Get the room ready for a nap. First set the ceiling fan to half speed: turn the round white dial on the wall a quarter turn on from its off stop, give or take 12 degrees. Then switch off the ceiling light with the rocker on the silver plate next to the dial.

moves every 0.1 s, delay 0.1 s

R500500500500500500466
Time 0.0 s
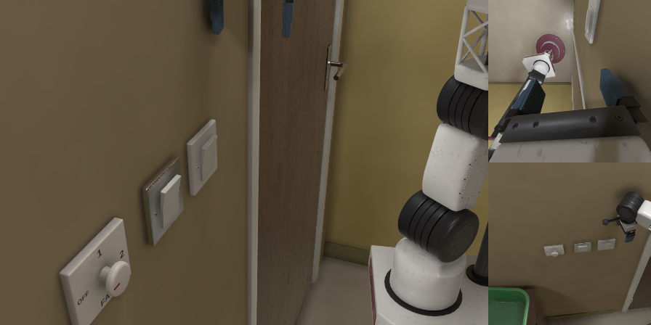C530 R498553438500600500401500516094e628535519

R501501498501499500500
R502503495503498501500
R505506488505496503500
R507509482508494505500
R508512476511492507500
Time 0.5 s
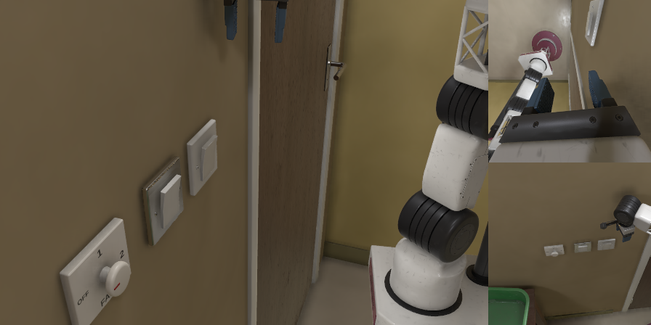C530 R500555434497600505401496512060e628535519

R508514472513491508500
R508514470514490508500
R506514470514490508500
R504515470513490508500
R503515470513490507500
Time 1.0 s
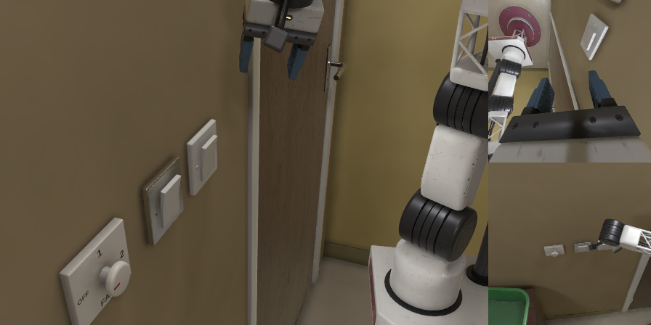C530 R504562419479594528402481491060e624535516

R502516470513490507500
R500516469514490508500
R499515469514490508500
R498516469513490508500
R497516469513490508500
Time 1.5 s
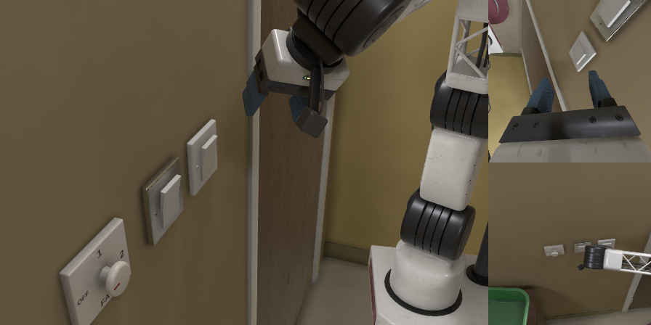C530 R504570402460580544409473468060e617536508

R495516469514490508500
R494516469514490508500
R493516469513490508500
R492515469513490508500
R491517469514490508500
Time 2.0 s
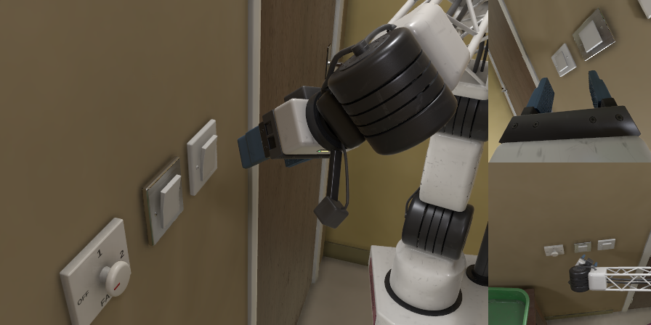C530 R501579386440560553422471444060e611537495

R490516470514490508500
R488516470513490508500
R487515470513490508500
R486516470514490508500
R485516471514490508500
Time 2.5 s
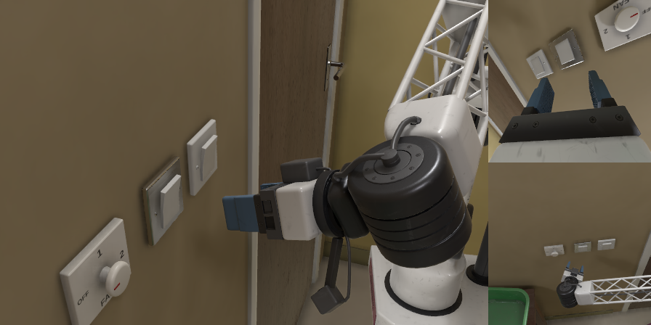C530 R495587369423537553438478425060e605541481

R483516471513490508500
R481515473513490508500
R478515474514490508500
R476513478513490508500
R474512482512490507500
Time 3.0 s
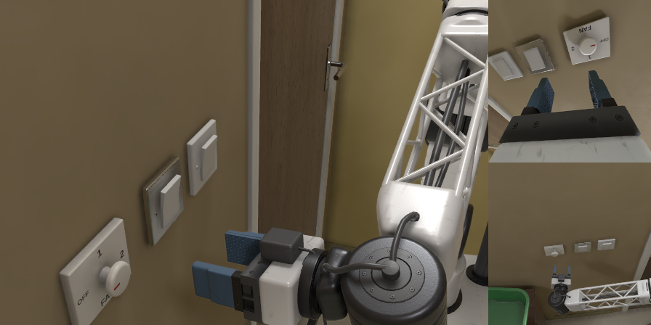C530 R485596354411512544455491411060e599546468

R477508490510493506500
R481504497507495504500
R487501500
R494500501
R498501501
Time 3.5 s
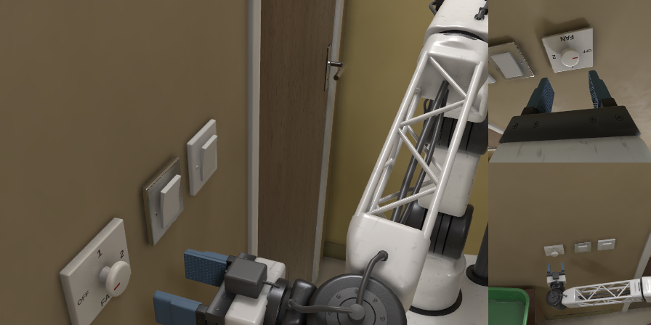C530 R475599351406500535465500406060e594549463

hold
R500500500
hold
R500500500500500500496
R497501501
R492502502
R483505505
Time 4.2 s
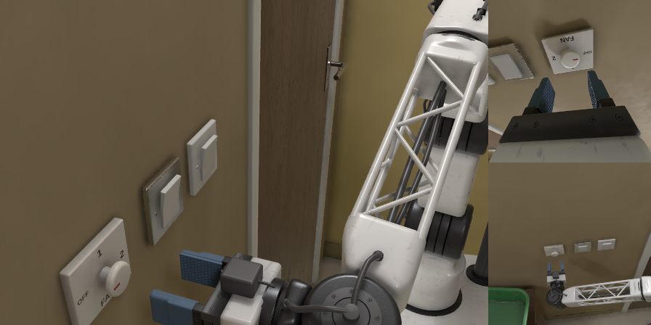C530 R474599351406500535465500406056e594549463

R473507509
R469506511
R470503510500499500500
R476501508
R485501505
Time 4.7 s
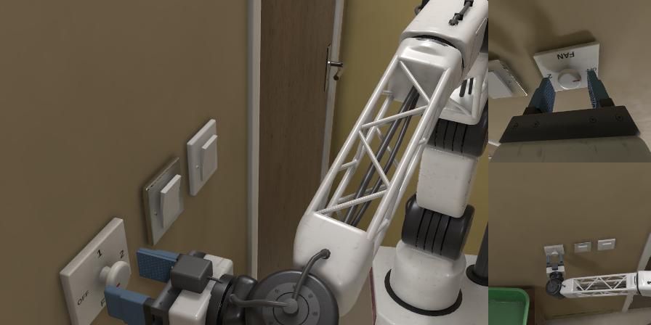C530 R459601356406500535465500406056e589550462

R492501503
hold
hold
R501500500500500500460
R501500500500500500460
R500500500500500500460
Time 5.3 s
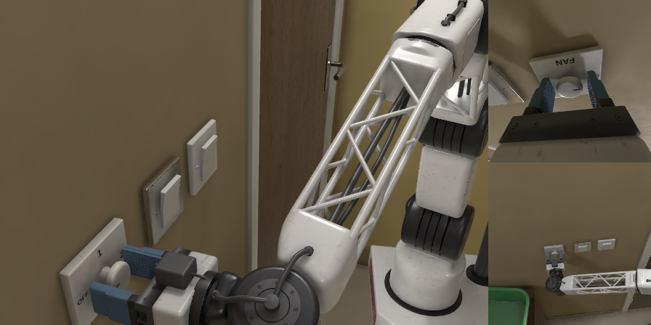C530 R457602357406500535465500406056e587550462

R500500500500500500460
R500500500500500500490
R500500500500500500490
R500500500499500501490
R500500500493500503500
R500500500486500505500
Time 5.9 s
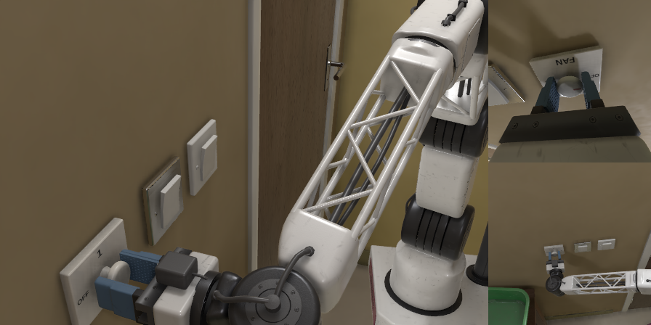C530 R457602357406500535465498406040e587550462

R500500500476500509500
R500500500467500512500
R500500500460500515500
R500500500456500517500
R500500500454500517500
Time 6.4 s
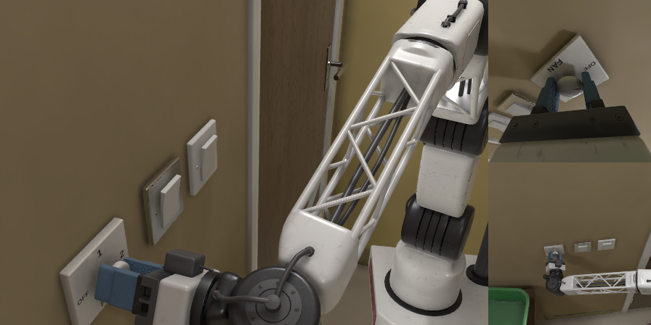C530 R457602357406500535472442423040e587551462

R500500500455500517500
R500500500458500515500
R500500500463500514500
R500500500471500510500
R500500500481500507500
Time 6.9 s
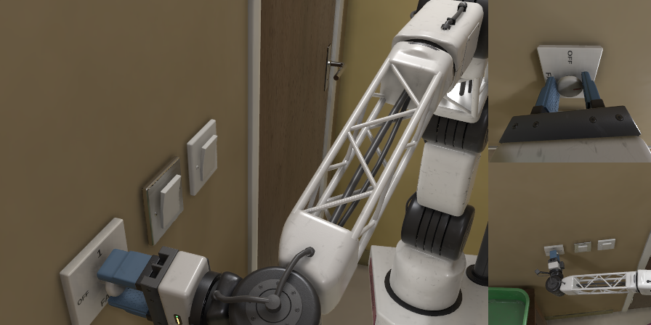C530 R457601357406500535495401487040e587553462

R499500500490500504500
hold
hold
hold
R499500500500500500514
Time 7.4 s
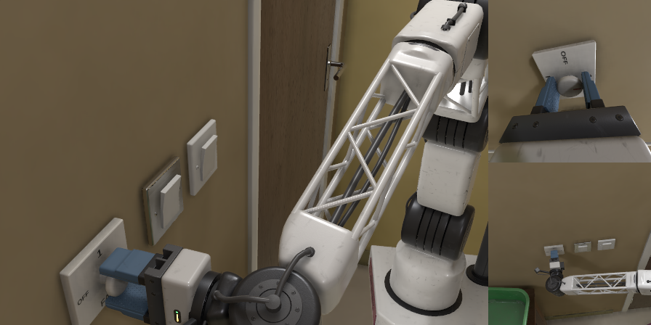C530 R457601357406500535500400500040e587553462

hold
hold
hold
R500500500
R504500499
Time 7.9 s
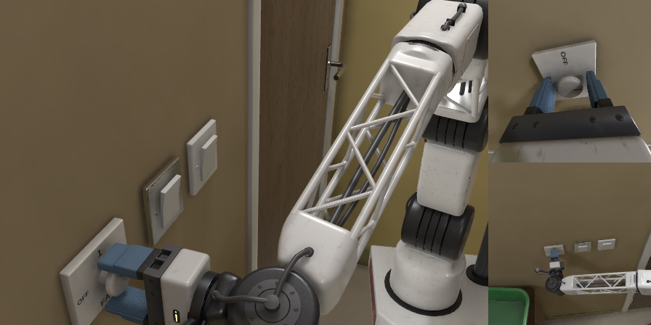C530 R456601357406500535500400500054e587553462

R509500497500500500493
R518499501
R526498509500500499460
R528495521500500499460
R526492534500500500460
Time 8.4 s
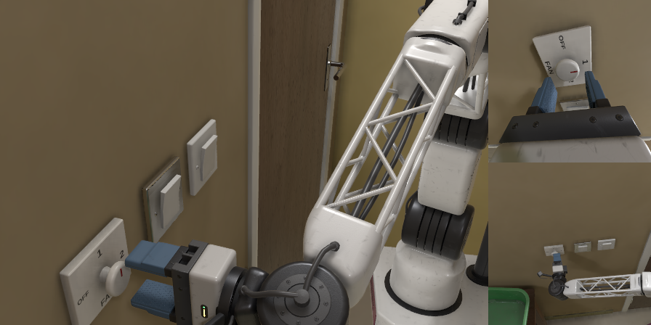C530 R465601359406500535500400500042e591551465

R521491543500500500465
R517491546
R511492547
R506493547
R499494541
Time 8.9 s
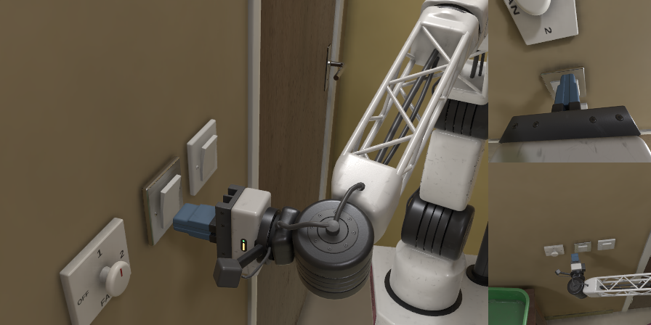C530 R474596382406500534500400500000e603544485

R493495531
R489498520
R488500511
R490500505
R493500502
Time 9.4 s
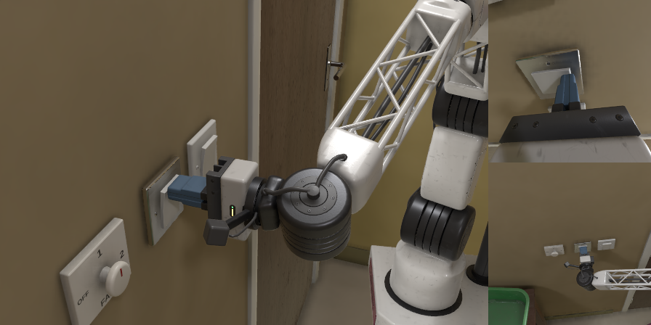C530 R470595395406500534500400500000e607543495

R495500501
hold
hold
hold
hold
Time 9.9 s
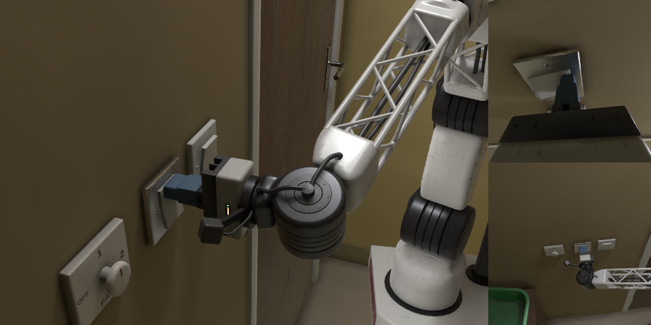C530 R469595395406501535499400500000e607543494

hold
R503500498
R510500496500500501540
R521500492500500501540
R531500488500500500540
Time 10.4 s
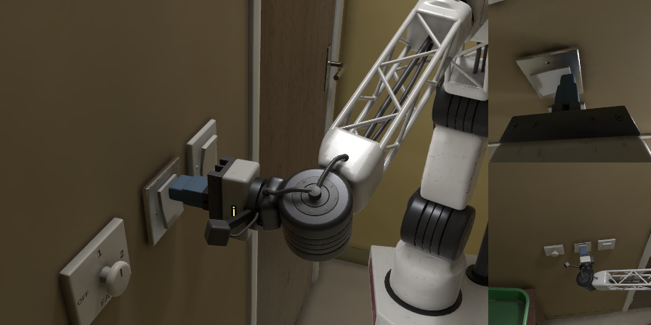C530 R472595394406500535500400500000e607543495

R537500486500500500540
R535500487500500500540
R526500490500500500540
R516500494500500500540
R507500497500500500540
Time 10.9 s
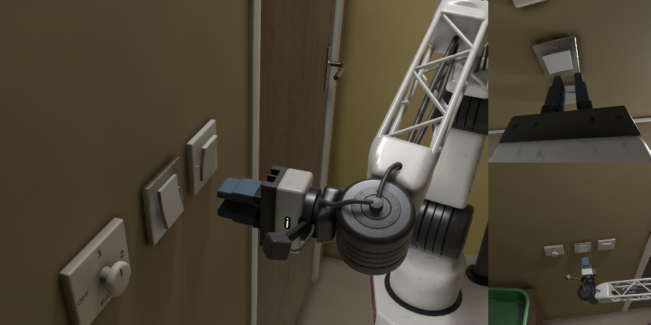C530 R488595388406500535500400500026e612542497

R502500499500500500540
R500500500500500500540
R500500500500500500532
hold
hold
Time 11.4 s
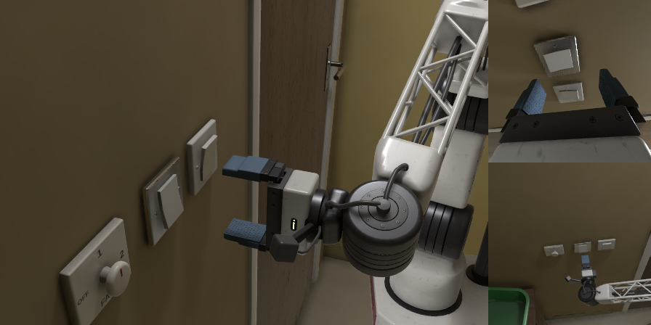C530 R490595387406500535500400500094e612542497

hold
hold
hold
hold
hold
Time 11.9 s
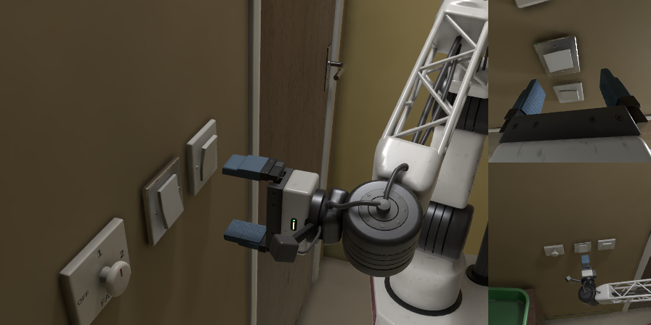C530 R490595387406500535500400500094e612542497

hold
hold
hold
hold
hold
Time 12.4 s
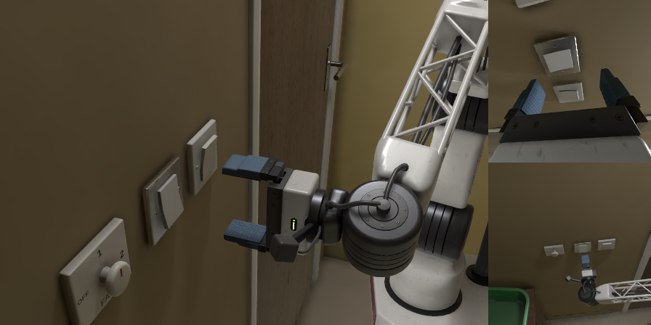C530 R490595387406500535500400500094e612542497

hold
hold
hold
hold
hold
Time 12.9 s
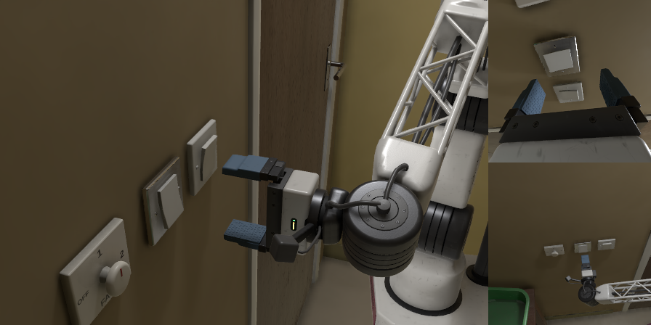C530 R490595387406500535500400500094e612542497

done
